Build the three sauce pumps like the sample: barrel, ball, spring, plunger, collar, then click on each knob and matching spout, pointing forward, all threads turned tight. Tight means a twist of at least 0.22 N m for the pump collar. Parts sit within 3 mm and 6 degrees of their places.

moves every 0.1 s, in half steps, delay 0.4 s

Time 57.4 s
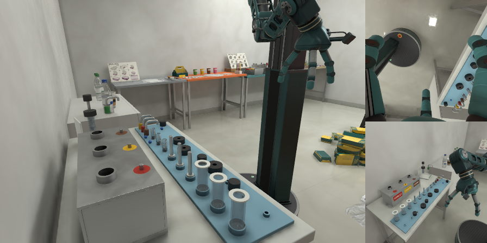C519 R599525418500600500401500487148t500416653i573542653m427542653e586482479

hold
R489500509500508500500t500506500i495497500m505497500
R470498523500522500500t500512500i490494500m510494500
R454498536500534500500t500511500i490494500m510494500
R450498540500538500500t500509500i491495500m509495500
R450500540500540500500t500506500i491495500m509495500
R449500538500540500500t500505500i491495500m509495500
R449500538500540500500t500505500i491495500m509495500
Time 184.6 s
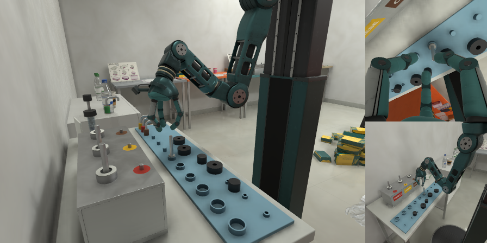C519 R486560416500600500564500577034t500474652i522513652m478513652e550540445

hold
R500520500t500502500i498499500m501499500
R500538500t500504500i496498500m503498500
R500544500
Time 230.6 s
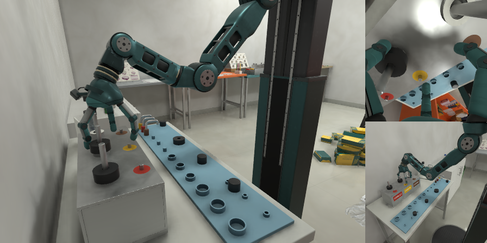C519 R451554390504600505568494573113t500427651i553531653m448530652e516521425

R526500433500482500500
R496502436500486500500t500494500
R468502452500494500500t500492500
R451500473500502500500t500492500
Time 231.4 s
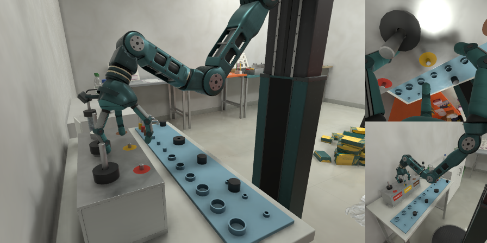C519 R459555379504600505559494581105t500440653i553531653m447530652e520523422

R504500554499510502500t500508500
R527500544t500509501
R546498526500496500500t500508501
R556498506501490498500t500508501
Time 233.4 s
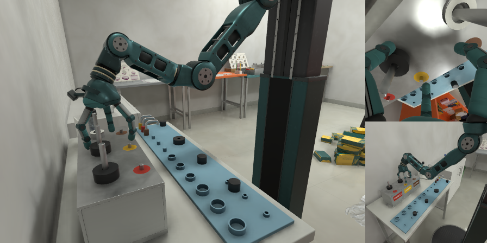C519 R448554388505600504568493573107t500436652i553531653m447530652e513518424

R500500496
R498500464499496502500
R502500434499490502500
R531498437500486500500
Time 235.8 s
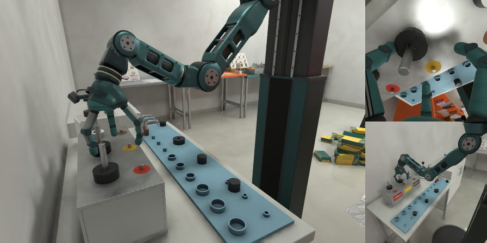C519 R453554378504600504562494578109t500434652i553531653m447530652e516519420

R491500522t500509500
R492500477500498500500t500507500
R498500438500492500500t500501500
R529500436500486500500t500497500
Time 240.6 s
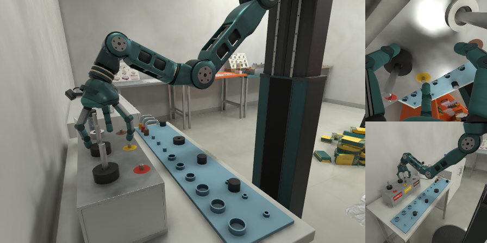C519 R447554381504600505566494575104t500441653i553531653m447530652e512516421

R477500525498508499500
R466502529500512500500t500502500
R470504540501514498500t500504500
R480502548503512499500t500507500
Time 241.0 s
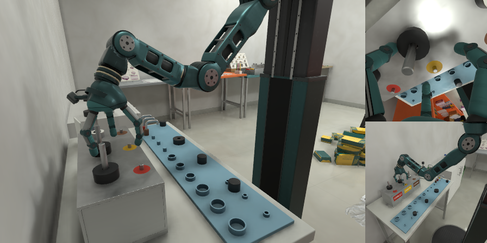C519 R454554377503600505561494579107t500437653i553531653m447530652e516519419

R487500542501508498500t500508500
R490500530t500509500
R494500515500502500500t500507500
Rt500500501
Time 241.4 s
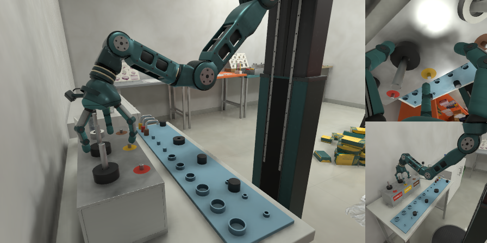C519 R449554383504600504567494574109t500433652i553531653m447530652e514518422

R498502499t500497501
hold
R500498496t500498500
R499498465500496500500
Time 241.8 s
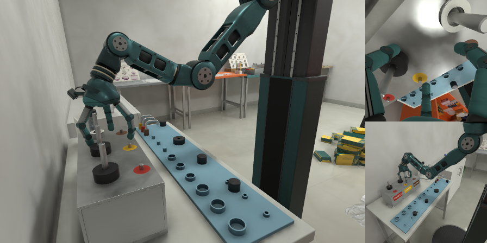C519 R447554388504600504568494573103t500442652i553531653m447530652e513518424

R504500434500490500500
R529500436500486500500
R555500462500486500500
R542500494
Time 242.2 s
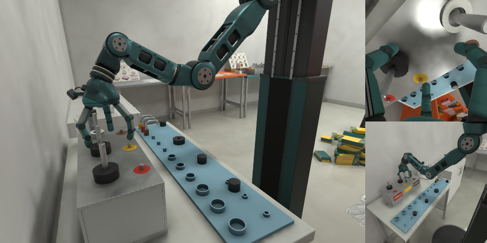C519 R447554387504600505568494573106t500439653i553531653m447530652e513518424

R507498514500500500500
R478500526500506500500
R465502531500510500500
R470504542500514500500t500504500
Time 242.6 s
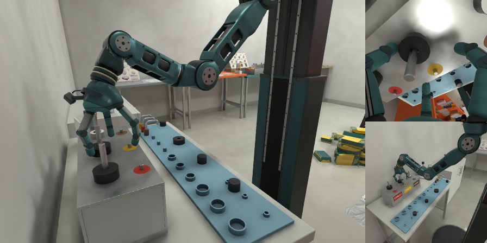C519 R455554376504600505561494579106t500439653i553531653m447530652e516519419

R477502549502514501500t500507500
R487500542t500508500
R490500524t500509500
R492500477501496498500
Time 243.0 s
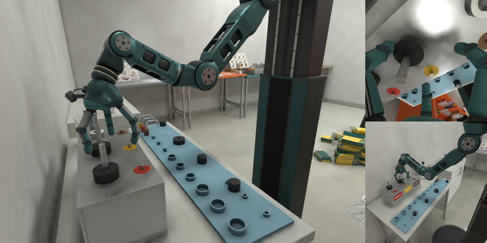C519 R450554381504600504565494576109t500433652i553531653m447530652e514518421

R500500437500492500500t500499500
R529500436500488500500
R557502463500486500500t500497500
R541500495
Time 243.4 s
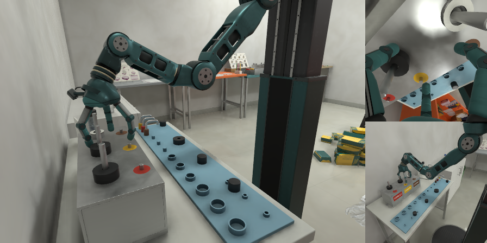C519 R447554385504600505567494574103t500442652i553531653m447530652e513517423

R507498514500500500500
R477498525500506500500
R465500531500510500500
R470504542501514498500t500504501
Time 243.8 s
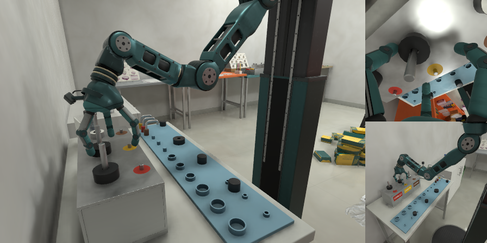C519 R455554377503600505561494579106t500439652i553531653m447530652e516519419

R480502548501514498500t500507501
R488500540t500508501
R490500528502504501500t500509501
R494500515
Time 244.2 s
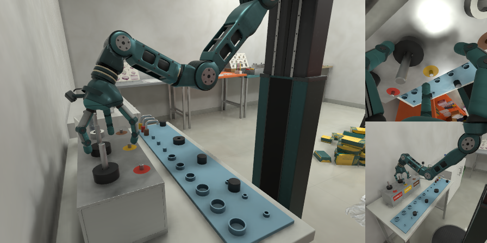C519 R450554381504600504565494576109t500434652i553531653m447530652e514518421

R497502503t500499500
hold
Rt500497500
R497498497t500501500i498499500m503498500
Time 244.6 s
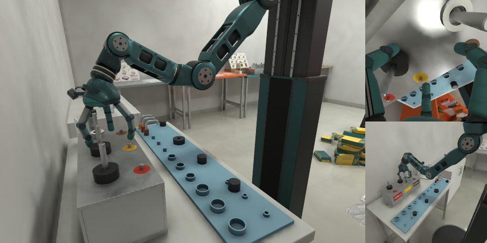C519 R447554388504600505568494573104t500442653i553531653m447530652e513519424

R487498479500498500500t500505500i496498500m505497500
R478500460498494499500
R484498450497488501500i496498500m505497500
R498498452494482504500i496498500m505497500
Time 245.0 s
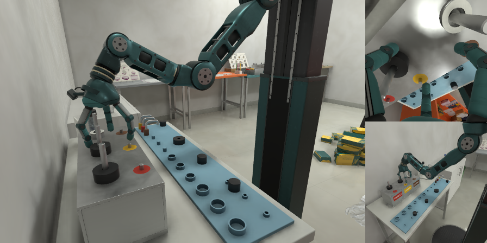C519 R447554387504600505568494573105t500439653i553531653m448530652e513518424

R508496456493478506500t500501500i496498500m505497500
R509496458493476506500t500502500i496498500m505497500
R504498474494472504500t500503500i496498500m504497500
R502500490497468501500t500504500i496498500m504498500
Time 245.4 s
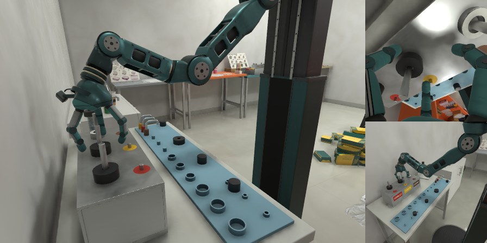C519 R444554378503600504562495578093t500444653i548528653m454527652e510514420

R498502499500466500500t500504500i496498500m504498500
R499502502500464500500t500505500i496498500m504498500
R499502502498464499500t500505500i496497500m504498500
R500500500500464500500t500505500i496497500m504498500
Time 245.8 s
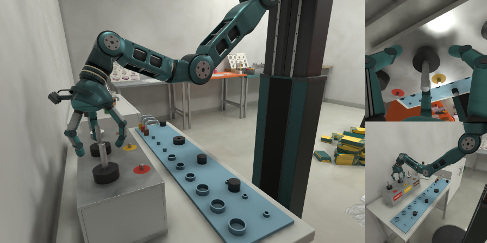C519 R446554372500600500546500589084t500447653i544525653m459524652e510513418

R500498500500466500500t500505500i496497500m504498500
R502500501500466500500t500505500i496497500m504498500
R500500500500466500500t500505500i495497500m504498500
R500502500500464500500t500506500i495497500m504498500
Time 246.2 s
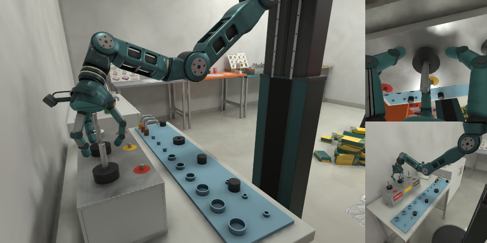C519 R445554373500600500521500598073t500453653i539523653m464521652e507510419

R500502500501464498500t500506500i495497500m504498500
R499500502501464498500t500506500i495497500m504498500
R500500500500466500500t500506500i495497500m504498500
R500502500498468499500t500506500i495497500m504498500
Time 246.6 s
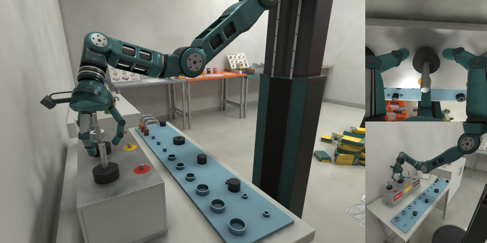C519 R445554373499600500496500600061t500460653i534520653m468518652e504506419

R500508500500480500500t500506500i495497500m504498500
R500514500500492500500t500501500i495497500m499500500
R500514500t500505498i495497498m506496498
Rt500512495i486492494m516491494
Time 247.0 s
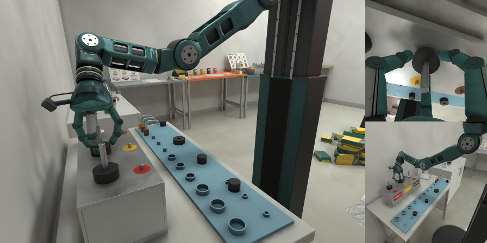C519 R445554373500600500472500596048t500467653i528516653m472516652e500501418

Rt500519492i478487489m524486489
Rt500520492i477487489m525486488
R500508500501504498500
R500510500501522498500m524486489
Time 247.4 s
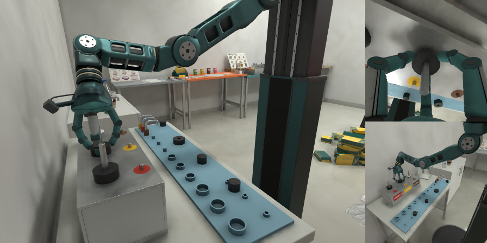C519 R445555373499600500468500595045t500469652i526515652m472516652e500499417

R500510500501540498500
R500508500500552500500
R500510500500556500500
R500510500499556497500
R498502499500494500500
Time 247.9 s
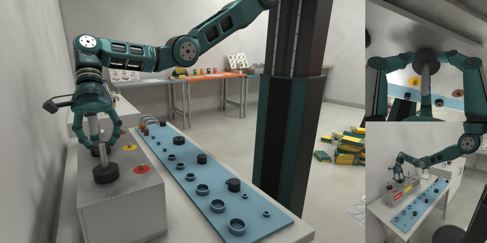C519 R445555373499600500477500597044t500470652i526515651m473516652e501503418

Ri480489491
hold
hold
hold
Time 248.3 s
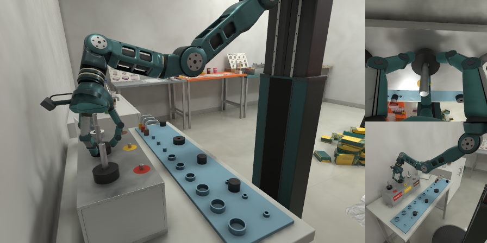C519 R445555373500600500509500600043t500470652i524514651m473516652e504507419

Rt500515495i484492494m520488492
Rt500506498i494497498m508495498
Rt500499500i501500500m500500501
Rt500499500m499500500
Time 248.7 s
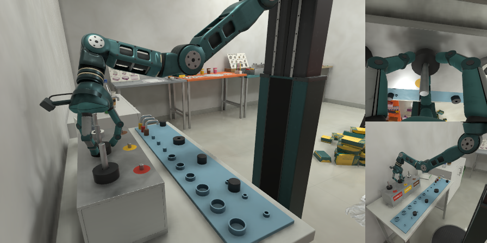C519 R445555373499600501497499600043t500470652i524514651m472516652e504506418

Rt500499500i501501500m499501500
Rt500498500i501501500m499501500
Rt500495500i505503500m496502500
Rt500491500i510506501m493504500
Rt500493500
Ri505503500m498501500
hold
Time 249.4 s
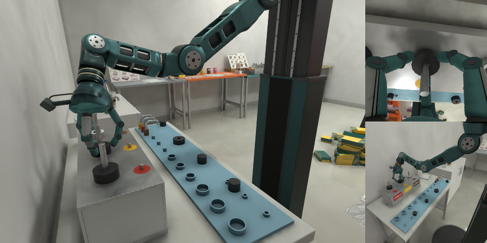C519 R445555373499600501496499600050t500467652i527515652m469518653e504506418

hold
R500472500500502500500t500498500i502501500m498501500
R500440500500506500500t500496500i504502500m497502500
R502410501500508500500
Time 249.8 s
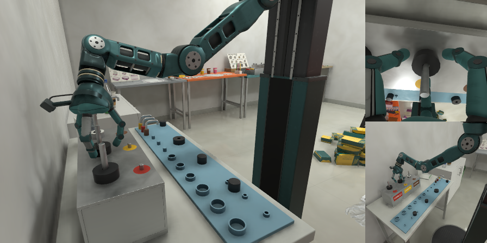C519 R445555372499600501496499600066t500459652i535520652m464521653e504506418

R505402504501510498500t500498500
R510412517500512500500
R520438534500510500500
R532478554501510498500
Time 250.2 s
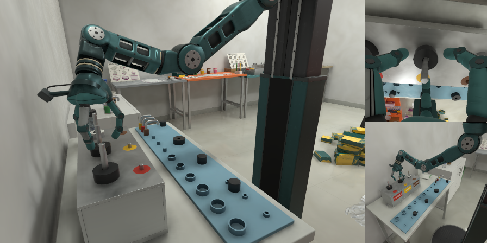C519 R445545373499600500499500600072t500456652i538522652m462522653e503505418

R541514567501510498500
R548540578501512498500
R550552584501512498500
R550554584501512498500
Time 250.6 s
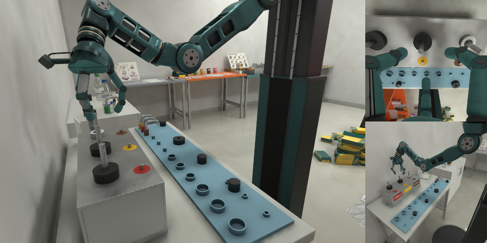C519 R449532379498600500507500600073t500455652i539522652m461522653e503506420

R550556584501514498500
R550556584500514500500
R550556584501512498500
R552554584501512498500
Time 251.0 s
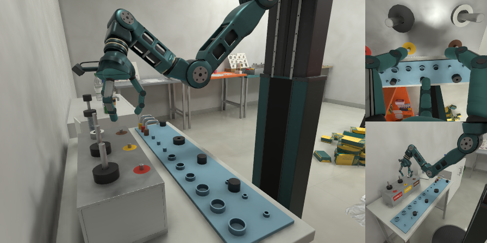C519 R459541395499600500515500599073t500455652i539522652m461522653e513521431

R552554584501512498500
R552556584500512500500
R550556584500514500500
R550554584501514498500
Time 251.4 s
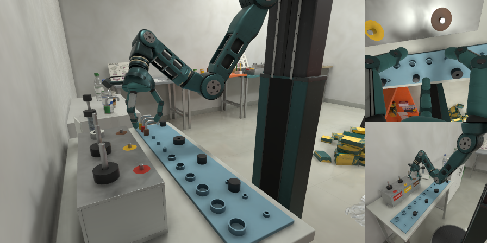C519 R468551411499600500523500597073t500455652i539522652m461522653e524530438

R550554584501512498500
R549554581503512499500
R548554578502512501500
R542546570500512500500
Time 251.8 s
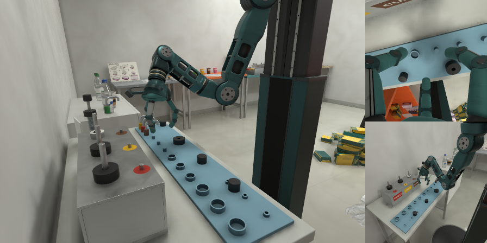C519 R480564430500600499534501594073t500455652i539522652m461522653e543539448

R536538558500510500500
R526530546503506499500
R519522532503504499500
R510512517
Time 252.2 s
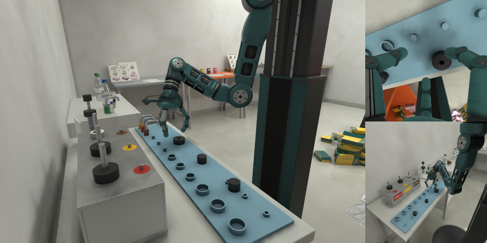C519 R489575446500600499541501591073t500455652i539522652m461522653e557541451

hold
hold
hold
R499516502t500505500i496498500m504497500
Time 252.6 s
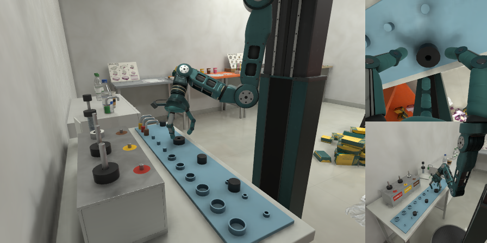C519 R494579453500600500545500589073t500455652i539522652m461522653e562542450

R499534502
R499538502t500505500i496498500m505497500
R500532500t500505500i496498500m505497500
R500518500t500505500i496498500m505497500
Rt500505500i496498500m505497500
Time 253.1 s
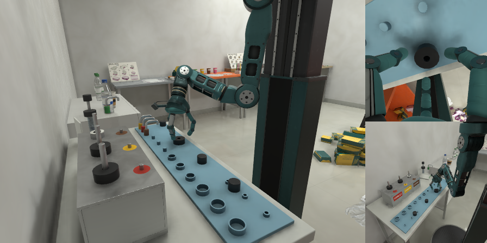C519 R494583454500600500545500589067t500459652i536521652m464521653e562542450

Rt500505500i496498500m505497500
Rt500505500i496498500m505497500
Rt500505500i496498500m505497500
Rt500499500m501500500
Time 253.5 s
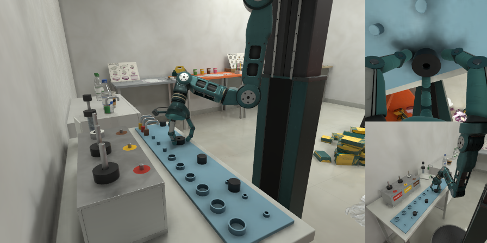C519 R494587454500600500545500589055t500465652i532519652m470518653e563542450

Rt500503499i496498499m505497498
Rt500509497i490494497m512493495
Rt500515495i485491494m517490492
Ri484491494m517490493
hold
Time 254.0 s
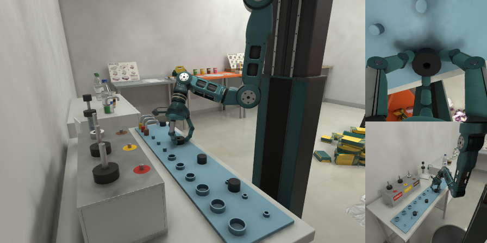C519 R494587454500600500545500589049t500467653i529517652m472516653e563542450

hold
R488476488500498500500
R473452476500494500500
R452434458500492500500
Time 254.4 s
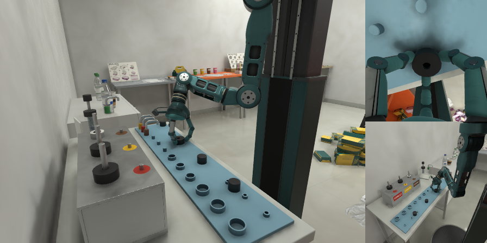C519 R494587454500600500545500589046t500469652i528516652m474515652e563542450

R436430445500490500500
R427430437499488502500
R426432434499486502500
R427432435499488502500
R427432435499488502500
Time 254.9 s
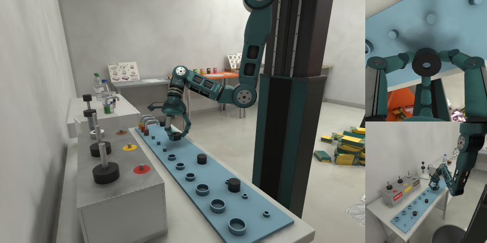C519 R487577448500600500541500591046t500469652i528516652m474515652e553541451

R427432435499488502500
R426432434499488502500
R427432435500488500500
R427432435500488500500
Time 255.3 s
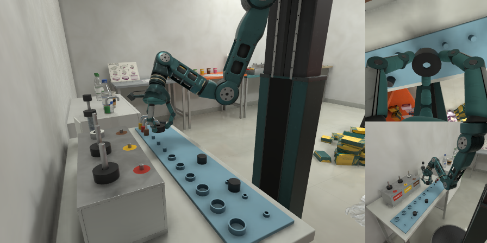C519 R472563434499600501533500595046t500469652i528516652m474515652e534535449

R427432435499488502500
R428434438498488504500
R436442445499490502500
R448450454499490502500
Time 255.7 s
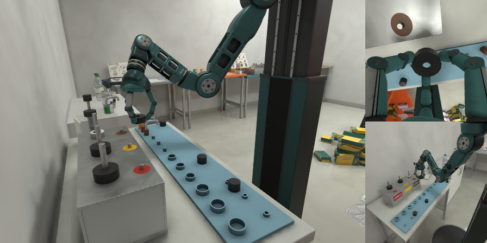C519 R457549421499600501524499597046t500469652i528516652m474515652e515524443

R461462464
R472474473499496502500
R484486487
Ri485490494m516490494
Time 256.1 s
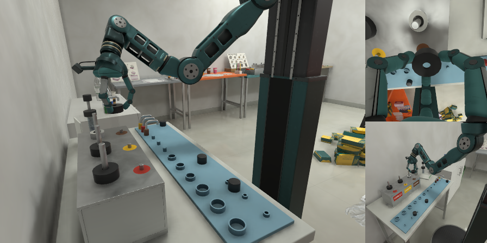C519 R443536409498600501516500599046t500469652i528516652m474515652e501510436

hold
hold
R480516492
R463532485497498501500i485490493m516490493
